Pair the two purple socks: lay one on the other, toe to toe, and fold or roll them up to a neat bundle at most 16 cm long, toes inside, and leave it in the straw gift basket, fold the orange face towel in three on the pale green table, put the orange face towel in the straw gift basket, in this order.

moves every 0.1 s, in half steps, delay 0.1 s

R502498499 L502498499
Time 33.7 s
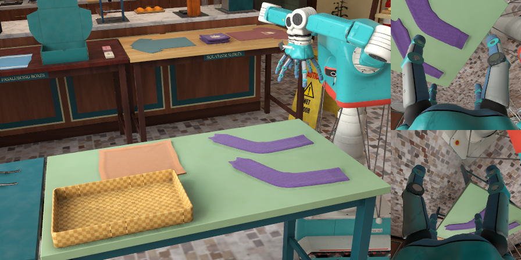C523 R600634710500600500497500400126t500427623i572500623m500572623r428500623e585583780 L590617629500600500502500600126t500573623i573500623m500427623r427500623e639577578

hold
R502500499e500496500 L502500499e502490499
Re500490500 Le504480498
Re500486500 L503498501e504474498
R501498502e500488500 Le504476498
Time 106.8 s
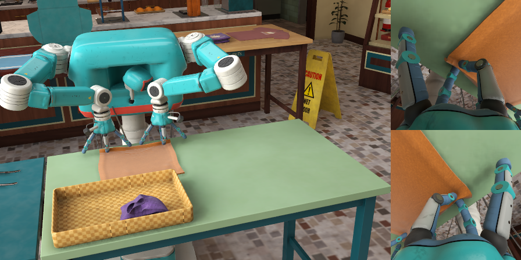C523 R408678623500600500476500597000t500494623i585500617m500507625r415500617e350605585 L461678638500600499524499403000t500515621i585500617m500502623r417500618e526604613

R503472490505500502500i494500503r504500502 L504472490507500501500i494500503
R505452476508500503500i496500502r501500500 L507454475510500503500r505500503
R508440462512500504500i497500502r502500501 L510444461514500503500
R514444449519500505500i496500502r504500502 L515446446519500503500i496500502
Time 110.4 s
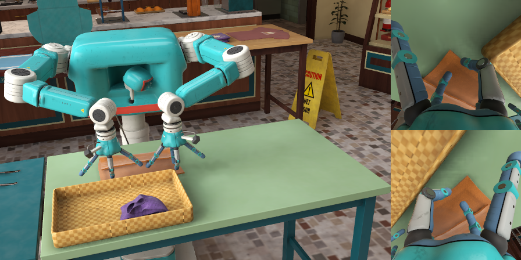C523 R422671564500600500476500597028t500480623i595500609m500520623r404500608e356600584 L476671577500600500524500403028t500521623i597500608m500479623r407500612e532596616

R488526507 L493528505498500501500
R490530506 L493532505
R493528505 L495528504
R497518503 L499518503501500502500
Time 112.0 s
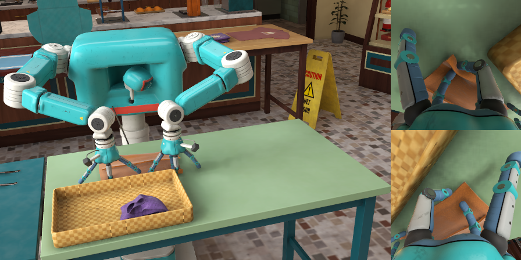C523 R420679565500600500476500597019t500484621i593500611m500516620r405500610e354604585 L474678578499600499524500403008t500511620i584500617m500490618r413500616e531601616

R499502498t500503499i494500504m500496499r505500504 Lt500503502i504500497m500494504r495500496
Rt500499501m500501501r505500504 Li505500496m500493504
Rm500503502r505500504 Li505500496r493500494
Rt500498502i497500502m500504503 L501504502t500504502i505500497
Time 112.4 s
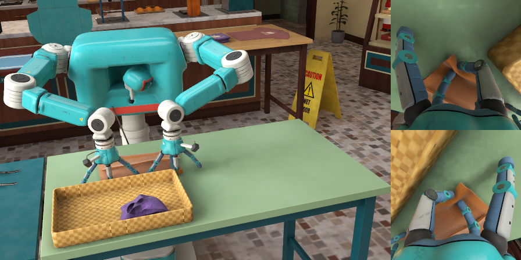C523 R420679565500600500476500597013t500486621i587500616m500512619r411500615e354604585 L474678578499600499524500403008t500511620i589500614m500490619r410500614e531601616

Rt500498501i499500500r501500500 Lr495500496
Ri502500499m500505503r497500498 Li502500498
R499502503t500498501i504500497 Li501500499
Ri505500497r496500497 Li502500498
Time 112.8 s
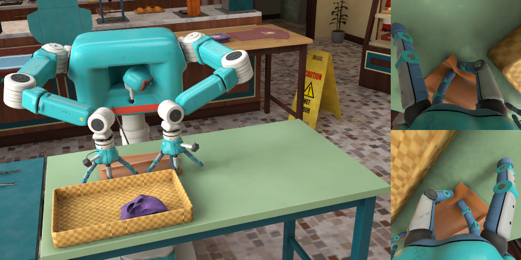C523 R420679565500600500476500597015t500485622i588500615m500513620r410500614e354604585 L474678578499600499524500403008t500511620i592500612m500490619r406500611e531601616

Ri504500497r496500497 Lr498500498
R499504503i504500497 Lm500493504
Rr496500497
Rt500498501i502500498m500505503
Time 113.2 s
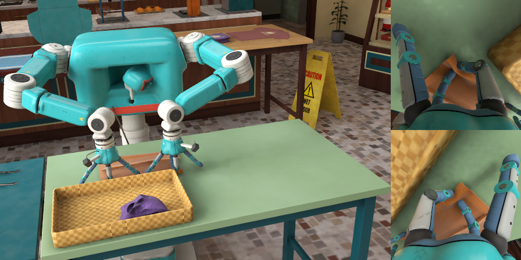C523 R420679565500600499476501597015t500485622i593500612m500513620r407500611e354604585 L474678578499600499524500403008t500512621i592500612m500490619r407500611e531601616

Lt500504502
Ri501500499r499500499
Rt500501500m500502502 Lt500502502m500496503
Rt500508496i499500501m500492496r501500501 Lt500494498i502500499m500506498r499500499
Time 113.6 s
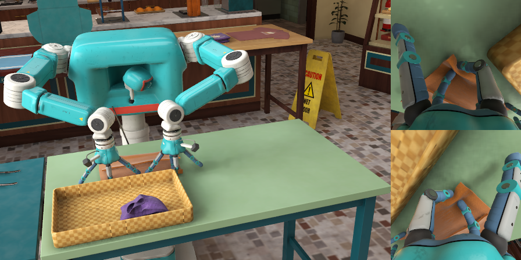C523 R420679565500600499476501597014t500485622i594500610m500512620r406500610e354604585 L474678578499600499524500403008t500512621i592500612m500490619r407500611e531601616

Rt500517491i496500503m500480488r504500503 Lt500486492i499500500m500518489r501500501
Rt500521486i495500504m500473480r505500504 Lt500479486i497500503m500526481r504500503
Ri495500504m500478483r505500504 Li495500504r505500504
R500498500t500516489i494500504r505500504 Li495500504r505500504
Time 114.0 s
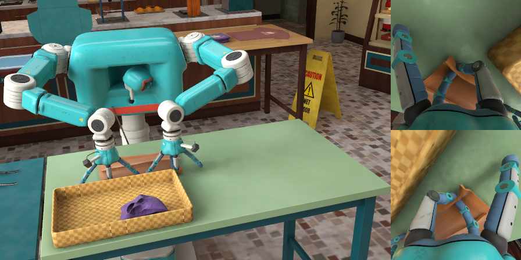C523 R420680565500600500476500597001t500492619i590500614m500506617r410500614e354605585 L474678578499600499524500403001t500508619i590500614m500493618r410500614e531601616

Ri494500504r506500504 Li494500504r505500503
Rt500517489i494500504 Lr503500502
Rt500517488i494500503m500477483 Li496500503r502500501
R501496502i494500503r505500503 L502500504i495500503r504500503
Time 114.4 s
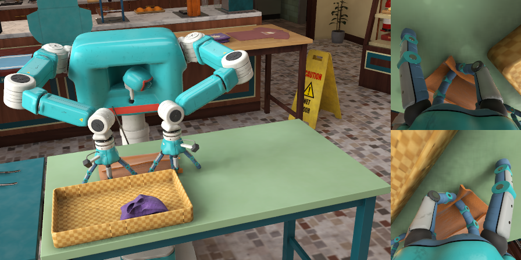C523 R420680565500600500476500597001t500492619i583500618m500506617r415500617e354605585 L474678578499600499524500403001t500508619i585500618m500493618r414500617e531601616

R498486505498500501500i495500503r505500503 L499490507497500499500i496500502
R496470510496500500500t500518487i495500502m500476482r505500503 L499474513497500497500i499500500
R494450522493500499500i496500502m500476481 L496452523494500496500t500482487i499500500m500524481r500500499
R492440533490500497500r502500501 L492440533490500497500i497500501
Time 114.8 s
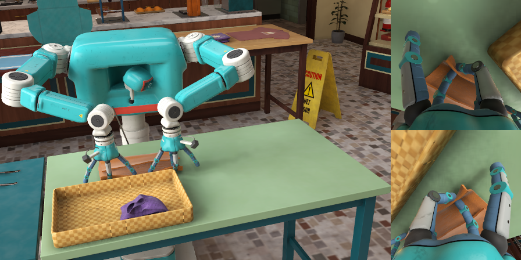C523 R420674567501600497476503597000t500492620i576500621m500505618r420500620e352601585 L474673581501600497524497403001t500508620i581500619m500494618r417500619e533597616

R488440544488500496500t500519486 L488442544486500497500i496500502
R485448554483500496500 L486450555482500494500i496500502
R482464561481500495500r501500501 L485464563482500494500
R481480569481500495500 L484482567481500495500i498500501
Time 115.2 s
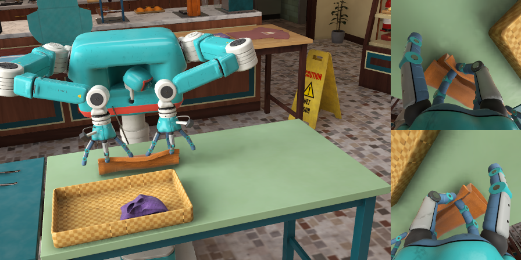C523 R417663578504599484476517596000t500492620i575500622m500505618r421500621e345593586 L471663592504599484524483404000t500508620i577500621m500494618r419500620e535589618

R481502569481500495500r501500500 L484504567481500495500
R482524566481500497500r498500499 L482522568481500495500
R484540561483500496500r498500499 L485538563483500496500e466530481
R487544553485500495500r500500499 L487544553485500495500t500481486e467534479
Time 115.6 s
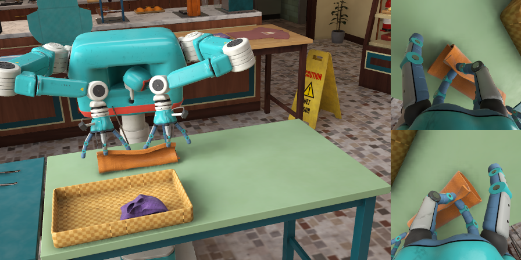C523 R414667592508595470477531592000t500492620i575500622m500505618r419500620e344596586 L468667606508595469523469408000t500508620i576500622m500494618r419500620e531592615

R488536539488500498500r499500499 L491534541490500496500
R494522526493500499500r501500500 L494522526493500499500
R497510514r503500501 L499510513
R498502505498500501500 L500502504
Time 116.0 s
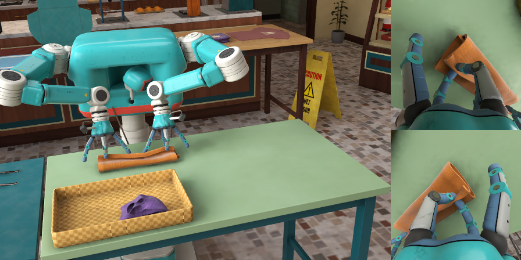C523 R412673598509593464477537590000t500492620i575500622m500505618r421500620e346602586 L467673611509593464522462410000t500508620i576500622m500494618r419500620e526598613

R498498501r504500502
R500498500500500500500
Rr502500501 Lt500481487m500523482
R498496501t500512492i505500497m500485489r496500498 L501496502t500488492i505500497m500515489r494500496
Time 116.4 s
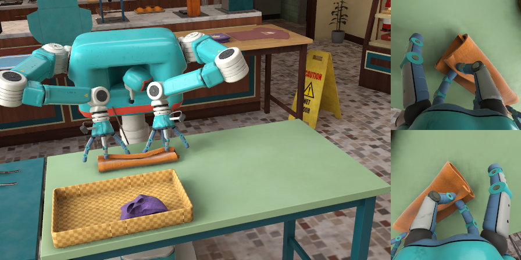C523 R412673598509593464477537590000t500492620i575500622m500505618r424500622e347602586 L466673611509593464522463410000t500508620i576500622m500494618r419500620e526598613

Rt500498499i513500493m500502500r488500493 Lt500502499i512500493m500499500r488500491
R499494503t500488503i516500491m500515505r485500491 L501494502t500513503i515500491m500486505r489500492
R499492503t500487503m500517505r487500491 L499492503t500514503i514500490m500483505r486500489
R498480512507500501500t500489502i509500493m500516504r490500492 L496480512507500501500t500511503i511500492m500485505
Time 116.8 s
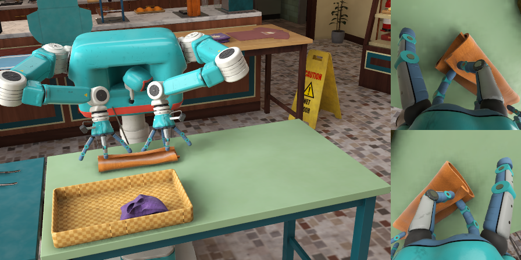C523 R412673598509593464477537590020t500482623i590500614m500515622r410500614e346602586 L467672611509593464522463410020t500518622i590500614m500485622r411500614e527597613

R498466522517502504500t500496501i506500495m500507502 L491466521517502504500t500504501m500493502r493500494
R505458522523508504500e502462499 L485460517523508504500m500498500
R512460514528516504500 L481460506527514502500
R521470504527522502500i501500499m500499500 L478470494527520502500
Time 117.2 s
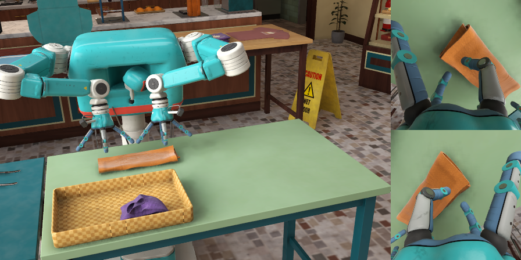C523 R413665602505598479483522596031t500478624i596500609m500522624r404500609e347595585 L464665615506598479517478404031t500522624i597500608m500478623r404500609e528591614

R526482496525524503500 L479482485525526503500
R528496484522528502500 L482498473520528502500
R531508474520530501500i501500499 L487510464519528503500
R524514475514524503500 L491514467514524503500
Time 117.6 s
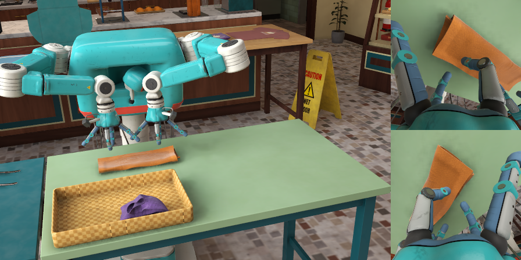C523 R419664599501600496503504600031t500478624i595500610m500522623r404500608e350596585 L460664610501600496497496400031t500522624i597500608m500478623r404500608e528591614

R517512482510516503500 L495512476510518503500
R508506493 L497506488
hold
hold
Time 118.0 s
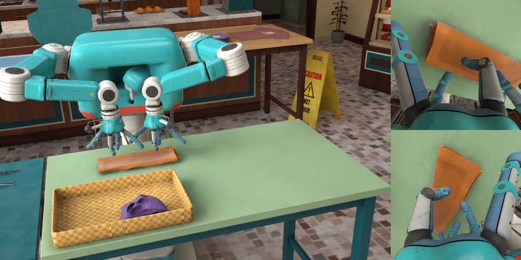C523 R421666597500600500510500599030t500478624i595500610m500522623r404500608e352599585 L459666606500600500489500401031t500522624i597500608m500478623r404500608e527593614

hold
R500496500t500493500m500508500 Lt500508499m500492500
Rt500484500m500516500 Lt500517499m500483500
R505502496t500477500m500523500 L503502497t500523500m500476500
R507510491t500474499m500527499 L508510493t500526500m500473500
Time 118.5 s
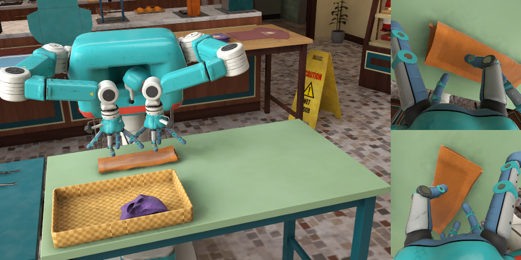C523 R422667596500600500510500599059t500463624i595500610m500535624r404500608e352599585 L459667606500600500490500401060t500538623i597500608m500464623r404500608e528594614

R507520491t500474499m500528499 L508522493t500524500m500472500e500508500
R505528496t500482499m500522499 L503530497499498498500t500517500m500479500
R502534499t500488500 L500534500t500511499
R500534500t500495500 L500532500500500500500
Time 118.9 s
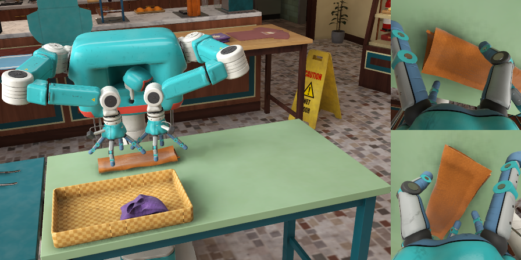C523 R423673594500600500510500599113t500437623i595500610m500563623r404500608e354603585 L460673604501600500490500400113t500562623i597500608m500437624r404500608e527597613

R501526502m500502500 L501526502t500503500
R501518502 L499518503t500501500
R499508503
L501500502
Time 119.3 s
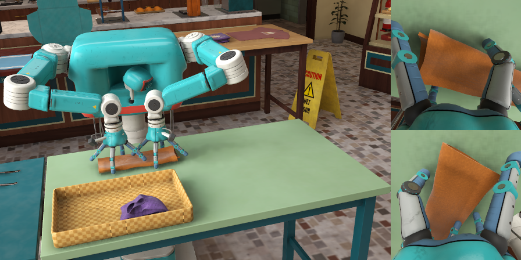C523 R423678595500600500510500599117t500435623i595500610m500565623r404500608e354606585 L460678604501600500490500401117t500565623i597500608m500435623r404500608e527600613

hold
Lm500501500
Rt500506500m500496500 Lt500495501m500504500
Rt500513500m500488500 Lt500487501m500511500
Rt500512500m500488500 Lt500488500m500512500
Rm500488500 Lt500490500m500512500
